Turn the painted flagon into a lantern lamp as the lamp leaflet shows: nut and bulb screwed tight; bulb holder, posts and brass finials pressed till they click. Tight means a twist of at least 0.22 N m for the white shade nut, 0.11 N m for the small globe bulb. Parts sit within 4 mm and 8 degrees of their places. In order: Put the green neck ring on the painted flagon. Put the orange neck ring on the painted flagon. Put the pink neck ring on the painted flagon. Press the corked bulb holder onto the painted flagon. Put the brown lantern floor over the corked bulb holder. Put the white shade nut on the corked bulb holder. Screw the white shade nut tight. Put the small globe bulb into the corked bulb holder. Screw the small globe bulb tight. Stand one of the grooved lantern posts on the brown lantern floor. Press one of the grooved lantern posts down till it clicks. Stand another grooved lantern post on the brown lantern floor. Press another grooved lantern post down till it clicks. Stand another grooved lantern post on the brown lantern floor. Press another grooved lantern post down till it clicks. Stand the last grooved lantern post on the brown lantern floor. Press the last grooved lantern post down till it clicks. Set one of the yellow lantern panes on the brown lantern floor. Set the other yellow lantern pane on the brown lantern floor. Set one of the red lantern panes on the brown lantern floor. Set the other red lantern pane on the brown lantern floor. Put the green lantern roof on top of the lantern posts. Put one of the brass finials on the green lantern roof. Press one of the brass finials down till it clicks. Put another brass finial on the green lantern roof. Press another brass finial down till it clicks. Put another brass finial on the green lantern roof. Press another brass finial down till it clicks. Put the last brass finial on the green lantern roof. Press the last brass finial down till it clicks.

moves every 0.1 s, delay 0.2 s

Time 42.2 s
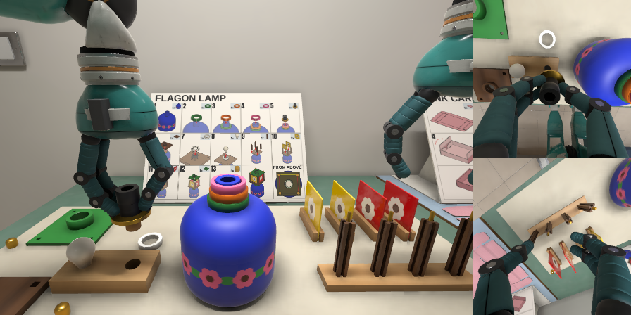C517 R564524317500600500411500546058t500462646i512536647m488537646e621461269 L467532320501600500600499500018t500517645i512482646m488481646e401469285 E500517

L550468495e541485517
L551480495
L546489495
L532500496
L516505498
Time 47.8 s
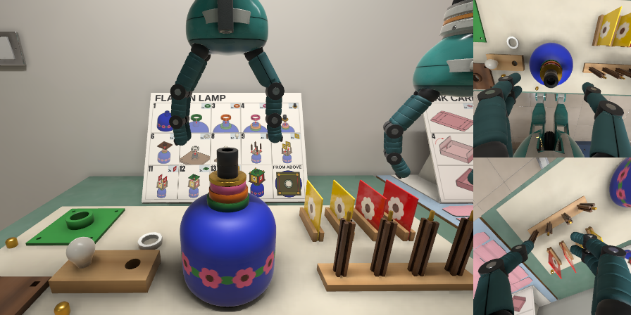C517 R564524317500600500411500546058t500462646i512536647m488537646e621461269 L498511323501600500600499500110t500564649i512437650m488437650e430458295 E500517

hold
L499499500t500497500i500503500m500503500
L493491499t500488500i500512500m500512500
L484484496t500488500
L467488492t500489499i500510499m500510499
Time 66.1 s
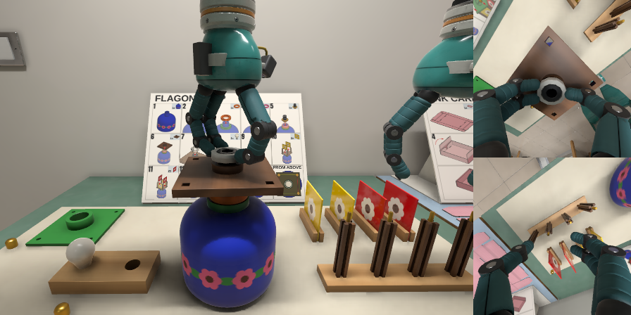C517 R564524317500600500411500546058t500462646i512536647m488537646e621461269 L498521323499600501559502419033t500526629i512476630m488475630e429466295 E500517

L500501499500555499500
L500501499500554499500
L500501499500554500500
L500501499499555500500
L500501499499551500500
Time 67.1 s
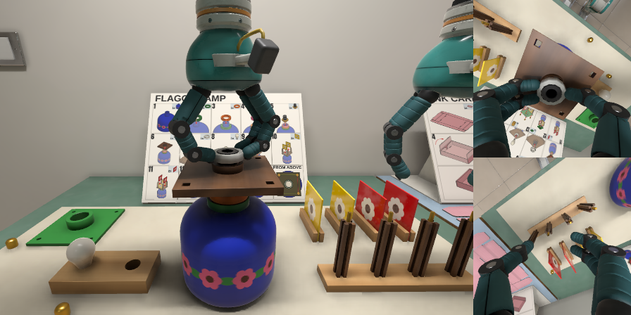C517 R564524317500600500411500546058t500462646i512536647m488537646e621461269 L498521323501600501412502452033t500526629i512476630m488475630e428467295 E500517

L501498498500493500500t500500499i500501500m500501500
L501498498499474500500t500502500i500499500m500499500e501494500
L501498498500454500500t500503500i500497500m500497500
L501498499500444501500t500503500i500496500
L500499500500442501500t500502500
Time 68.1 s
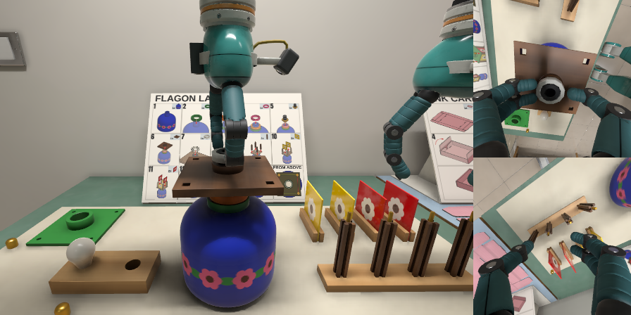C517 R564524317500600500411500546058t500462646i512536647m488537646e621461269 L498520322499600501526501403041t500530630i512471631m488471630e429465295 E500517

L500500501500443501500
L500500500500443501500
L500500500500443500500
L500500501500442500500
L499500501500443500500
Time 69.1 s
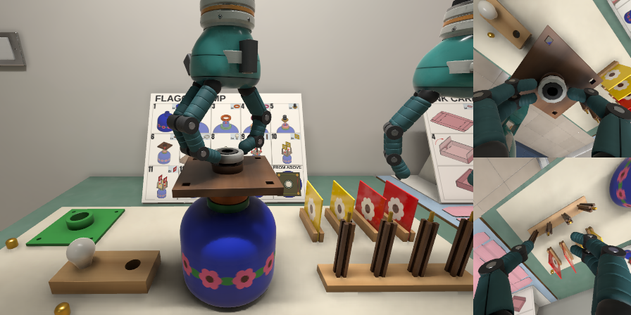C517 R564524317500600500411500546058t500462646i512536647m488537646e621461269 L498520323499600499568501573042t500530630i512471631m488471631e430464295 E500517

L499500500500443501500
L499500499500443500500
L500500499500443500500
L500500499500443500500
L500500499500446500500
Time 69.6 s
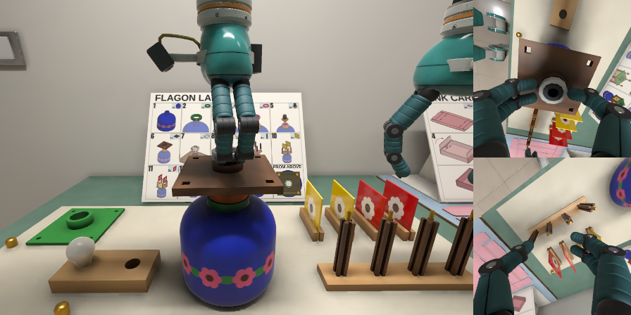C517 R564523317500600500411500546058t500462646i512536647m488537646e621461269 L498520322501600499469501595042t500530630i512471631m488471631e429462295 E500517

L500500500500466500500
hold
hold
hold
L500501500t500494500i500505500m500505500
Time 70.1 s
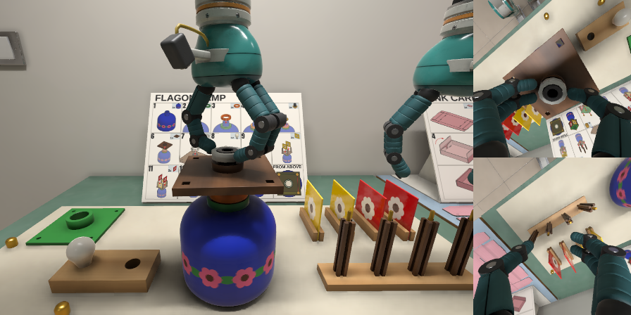C517 R564524317500600500411500546058t500462646i512536647m488537646e621461269 L498520322501600500419501559042t500530630i512471631m488471631e428461295 E500517

L500501501500501500500
L500501501500502500500t500500499i500506500m500505500
Lt500502500i500506500m500501500
L501501500500502500500t500497498i500503498m500503498
L500501500500505500500t500491497i500505497m500506497
L500501501500523500500t500487495i500507496m500509496
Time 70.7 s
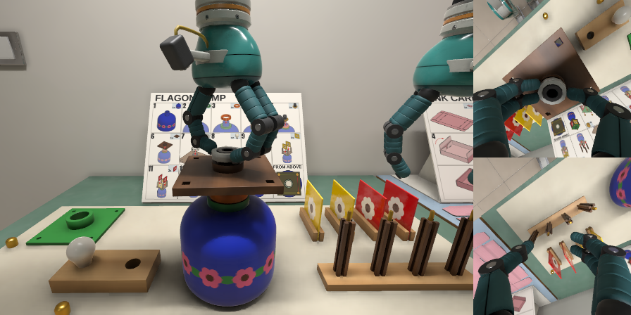C517 R564524317500600500411500546058t500462646i512536647m488537646e621461269 L498520322501600500421501561037t500529630i512476631m488475631e428461295 E500517

L500500501500542500500t500489496
L501500501500551500500t500489496i500509497m500510497
L501500500500553500500
L501500500500554500500
L502500500500553500500
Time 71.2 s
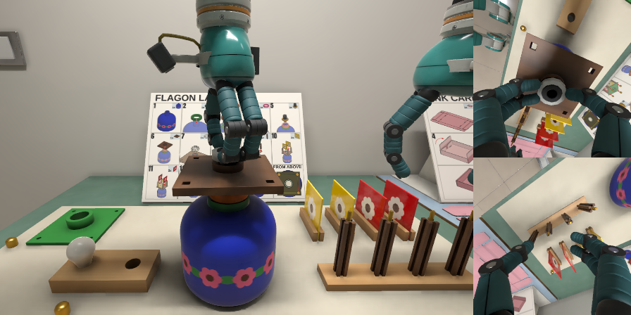C517 R564524317500600500411500546058t500462646i512536647m488537646e621461269 L498520323500600499471501596034t500527629i512477630m488476630e428462295 E500517

L502500500499553500500
L502500500499553500500
L502500499500554500500
L502500499500554499500
L502500499500553499500
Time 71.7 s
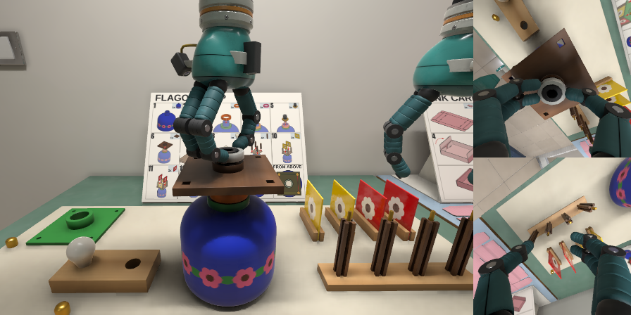C517 R564524317500600500411500546058t500462646i512536647m488537646e621461269 L498520323499600499564502577034t500527629i512477631m488476631e430464295 E500517

L502500498500553500500
L502500498500554500500
L502500498500554500500
L501500498500554500500
L501500497500553500500e499498499
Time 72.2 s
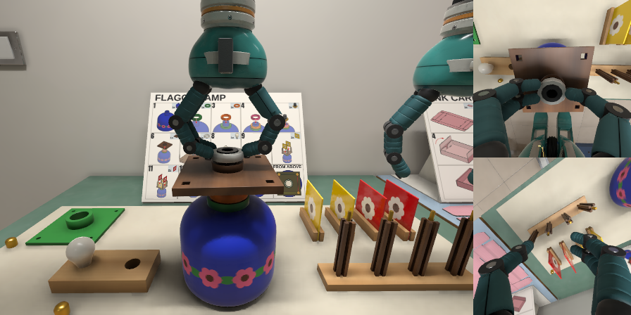C517 R564524317500600500411500546058t500462646i512536647m488537646e621461269 L498520323499600500599501488034t500527629i512477631m488476631e430465295 E500517

L501501497500553499500
L500501498500554499500
L500501498500553500500
L500501498500553500500
L499501498499553500500
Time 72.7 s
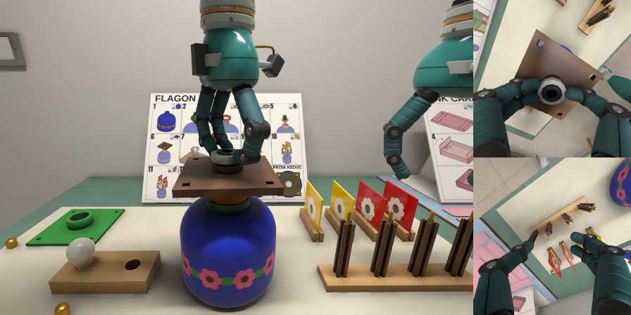C517 R564524317500600500411500546058t500462646i512536647m488537646e621461269 L498521323500600501544501410033t500527629i512476631m488475631e429465295 E500517

L499501498500554500500
L499501498500554500500
L499501499500553500500
L499501499500553500500
L499500499500550500500
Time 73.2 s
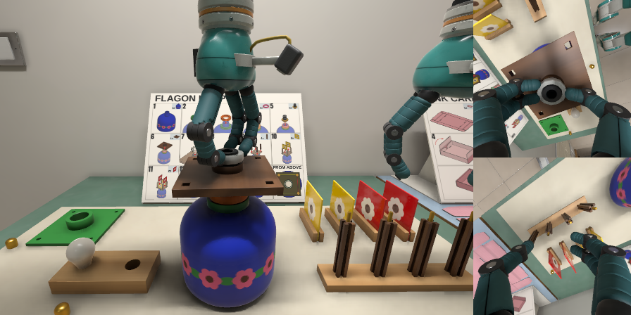C517 R564524317500600500411500546058t500462646i512536647m488537646e621461269 L498521322501600501448501414033t500527629i512476631m488475631e429466295 E500517

L499500500500531500500
L500500500500511500500
hold
hold
L500500500500498500500t500492497i500507497m500508497
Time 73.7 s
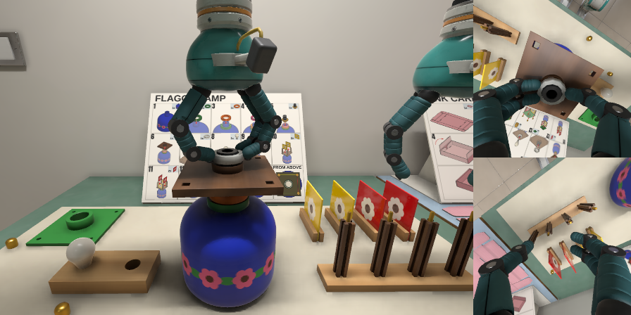C517 R564524317500600500411500546058t500462646i512536647m488537646e621461269 L498521322501600501410501456033t500527629i512476631m488475631e428467295 E500517

L500499500500493500500t500497499i500502499m500503499
L500499500500474500500t500501500i500499500m500499500
L500500500500454500500t500502500i500498500m500498500
L500500500500445500500t500503500i500497500m500497500
L500500500500443500500t500503500i500497500m500497500
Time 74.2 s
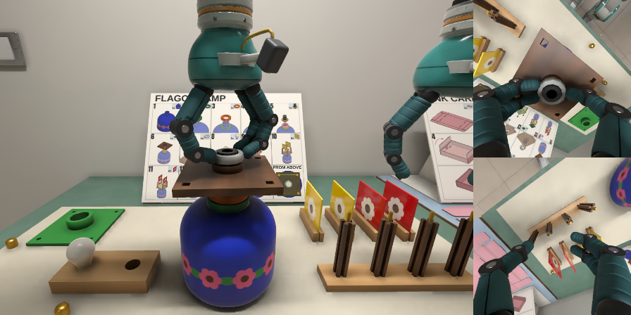C517 R564524317500600500411500546058t500462646i512536647m488537646e621461269 L498521322501600501425501433036t500528630i512475631m488474631e428466295 E500517

L500500500500443500500t500502500
L500500500500443500500e502495500
L500500500500443500500i500498500
L500499501500442500500
L500501501499442500500
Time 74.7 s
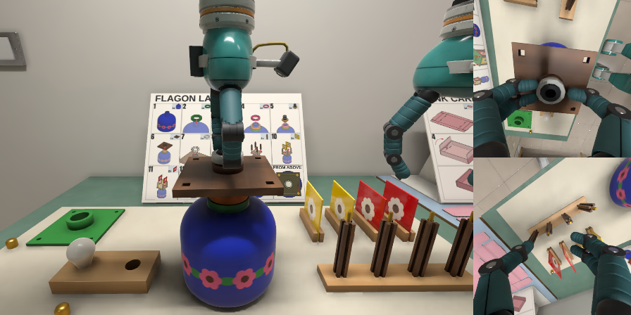C517 R564524317500600500411500546058t500462646i512536647m488537646e621461269 L498521322499600501521502402042t500531629i512472631m488471631e429466295 E500517

L500500501500443500500t500499500
L500500500500443501500
L500500500500443501500
L500500500500443500500
L500500500500443500500
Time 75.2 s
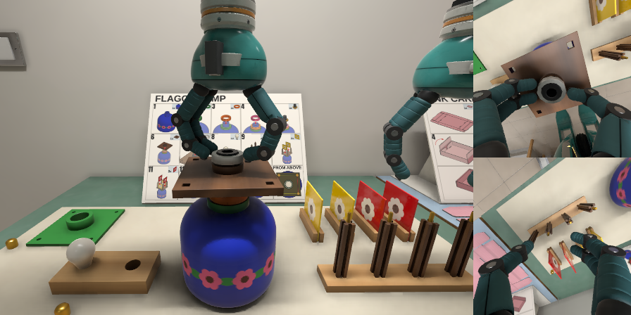C517 R564524317500600500411500546058t500462646i512536647m488537646e621461269 L498521323499600500596501472042t500530629i512471631m488471631e430465295 E500517

L500500500500443500500
L500500500500443500500
L499500500500443501500
L499500500500442501500
L500500500500442500500e499495500
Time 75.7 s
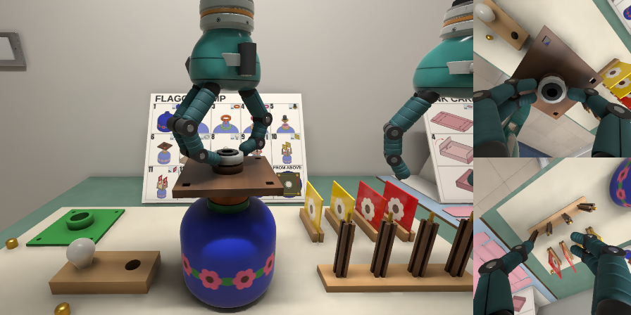C517 R564524317500600500411500546058t500462646i512536647m488537646e621461269 L498521323500600499571501571042t500530629i512471631m488471631e430464295 E500517

L500500500500443500500
L499500500500443500500
L499500500500443500500
L500500499500443500500
L500500499500446501500
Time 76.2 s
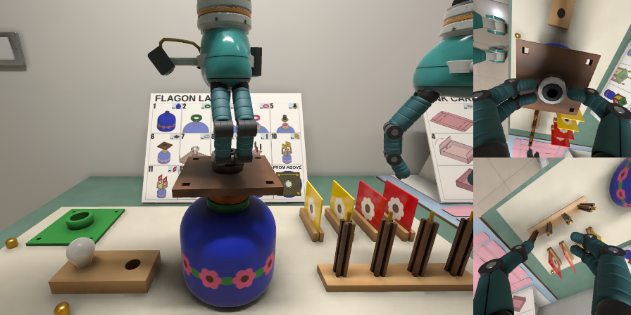C517 R564524317500600500411500546058t500462646i512536647m488537646e621461269 L498521323501600499472501596042t500530629i512471631m488471631e429463295 E500517

L500500500500466500500
hold
hold
L500500500499500500500
hold
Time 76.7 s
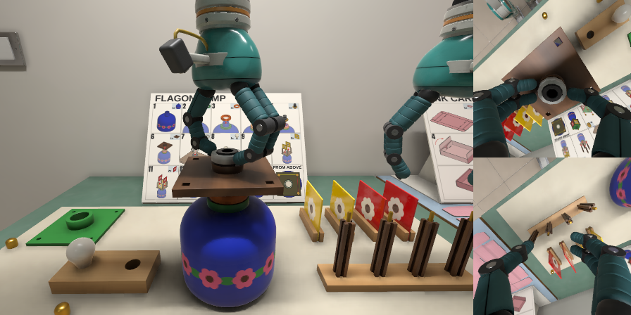C517 R564524317500600500411500546058t500462646i512536647m488537646e621461269 L498521323501600500421501561042t500530629i512471631m488471631e428462295 E500517

hold
L500500500500501500500t500496500i500505499m500505499
L500501500t500495500
L500501500500502500500i500505500m500505500
Lt500501500i500505500m500501500
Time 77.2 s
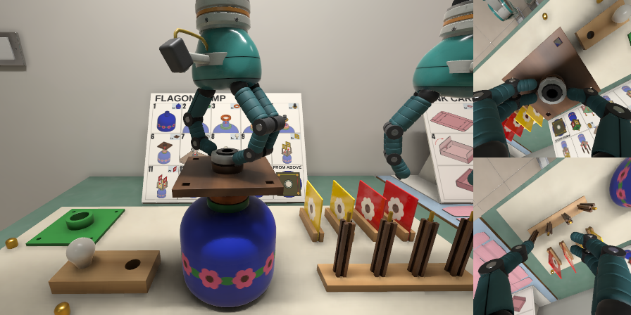C517 R564524317500600500411500546058t500462646i512536647m488537646e621461269 L498521323501600499421502562039t500528629i512473631m488473631e428462295 E500517

L500500499500502500500i500501500
L500501499500506500500t500497498i500503498m500504498
L500501500500525500500t500491496i500505497m500507497
L500500501500545500500t500492497m500506498
L501500501500555500500t500492497i500505498m500506498
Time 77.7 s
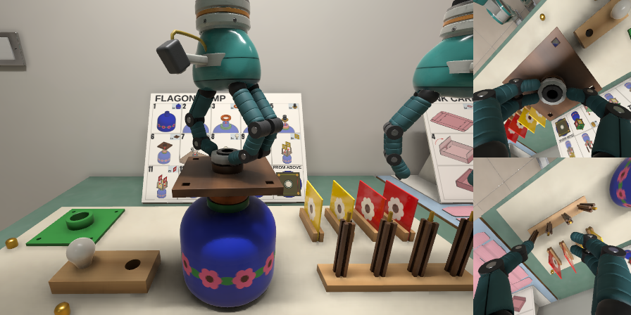C517 R564524317500600500411500546058t500462646i512536647m488537646e621461269 L498521322501600499428502569035t500528629i512476630m488475630e428462295 E500517

L501500500501557500500t500491497i500506498m500507498
L501500500500557499500i500507498m500508498
L501500500500557499500t500489496m500509497
L502500500500558500500i500508497
L502500499500558500500
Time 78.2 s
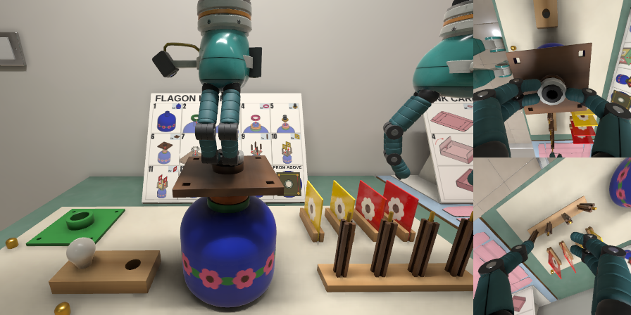C517 R564524317500600500411500546058t500462646i512536647m488537646e621461269 L498521323500600498521501598034t500527629i512477630m488475630e429464295 E500517

L502500499500558500500
L502500499500557500500
L502500498500557500500
L502500498500557499500
L501500498500557499500
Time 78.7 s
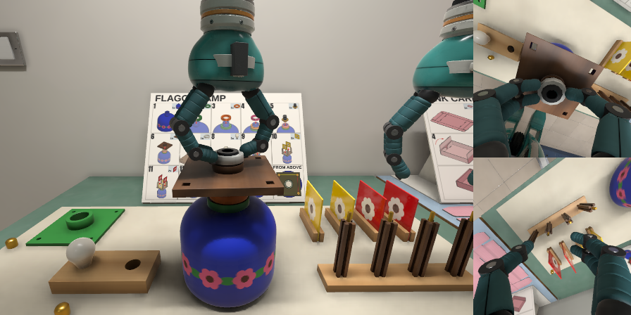C517 R564524317500600500411500546058t500462646i512536647m488537646e621461269 L498521323499600500596501529034t500527629i512477630m488475630e430465295 E500517

L501500498500557500500
L501500497500558500500
L500500497500558500500
L500500498500557500500
L500500498500557500500
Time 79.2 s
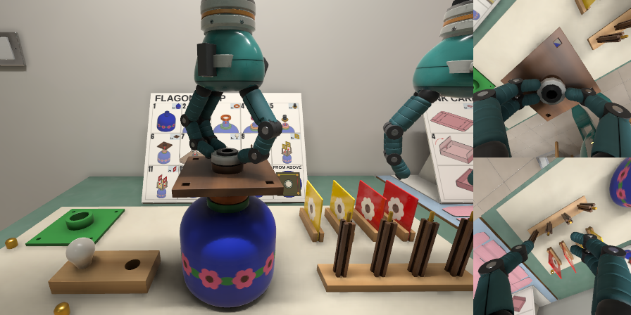C517 R564524317500600500411500546058t500462646i512536647m488537646e621461269 L498521323499600501571501430033t500526629i512476630m488475630e430466295 E500517

L500500498500557500500
L499500498500558500500
L499500498500557500500
L499500499500557500500
L499500499500558500500
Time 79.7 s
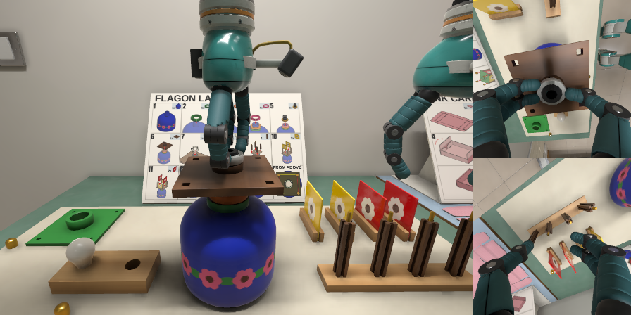C517 R564524317500600500411500546058t500462646i512536647m488537646e621461269 L498521323500600501473501404033t500526629i512476630m488475630e429466295 E500517

L499500499500554500500
L499500499500533500500
L500500500500512500500
hold
hold
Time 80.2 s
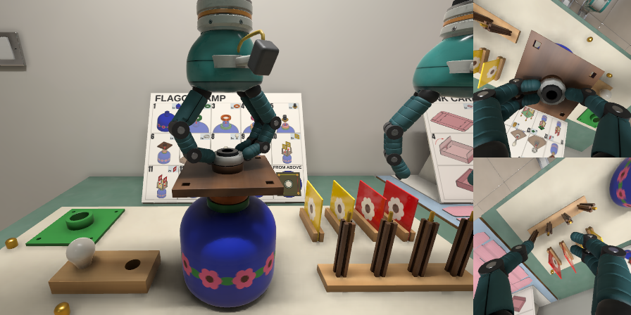C517 R564524317500600500411500546058t500462646i512536647m488537646e621461269 L498521322501600501411501455033t500526629i512476630m488475630e428467295 E500517

L500499499500498500500t500492497i500507498m500507498
L500499499500493500500t500497499i500502499m500503499
L500499500500474500500t500501500i500499500m500499500e499495500
L500499500500454500500t500502500i500498500m500498500
L500499500500445500500t500504500i500496500m500497500
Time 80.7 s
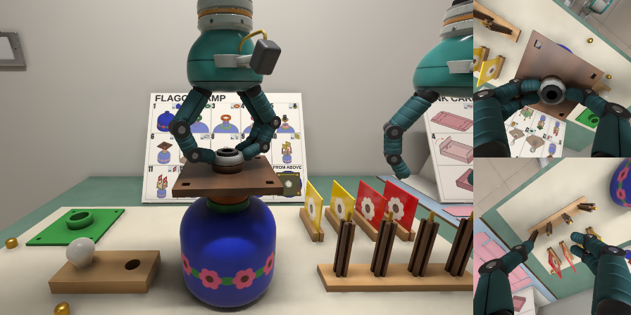C517 R564524317500600500411500546058t500462646i512536647m488537646e621461269 L498521322501600501415501447034t500527629i512476630m488475631e428467295 E500517

L500500500500443500500
L500501500500443500500t500502500
L500500500500443500500
L500500500500444500500
L500500500500444500500
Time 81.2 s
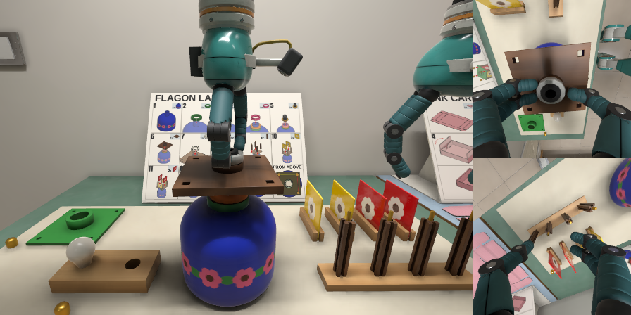C517 R564524317500600500411500546058t500462646i512536647m488537646e621461269 L498521322500600501501501400042t500530629i512472630m488471631e429465295 E500517

L500500501500443500500i500499500
L500500501500443500500
L500500500500444501500
L500500500500444501500
L500500501500443500500
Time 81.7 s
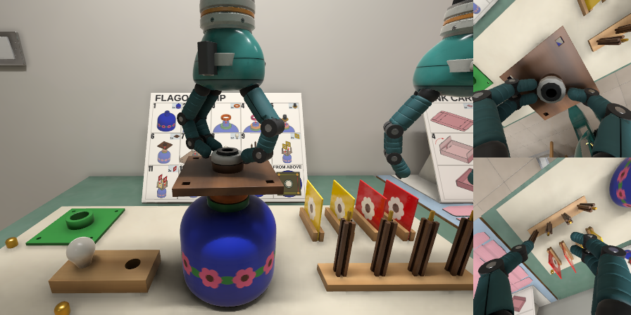C517 R564524317500600500411500546058t500462646i512536647m488537646e621461269 L498521323499600500587501451042t500531629i512471630m488471631e429465295 E500517

L500500501500443500500
L500500500500443500500
L500500500500444500500e500495499
L499500500500444500500
L499499500500443500500
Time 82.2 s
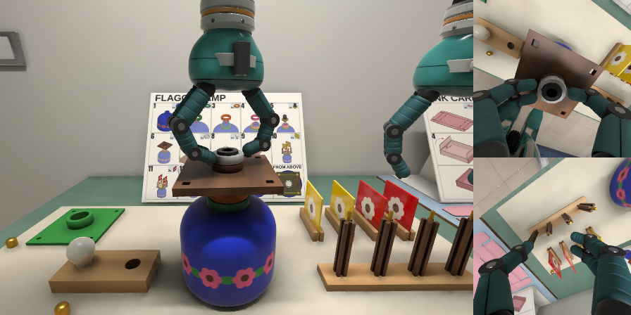C517 R564524317500600500411500546058t500462646i512536647m488537646e621461269 L498521323499600499585501552042t500531629i512471630m488471631e430465295 E500517

L499501500499443501500
L500500500500443501500
L500500500500444501500
L499500500500444500500
L500500500500443500500
